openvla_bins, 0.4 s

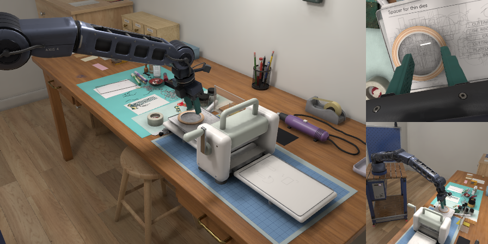R 39 -51 1263, 23 74 63, 61 40 -69, 40. Camera 705, -2 -86 -51

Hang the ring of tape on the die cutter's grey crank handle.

110 125 153 119 123 137 92
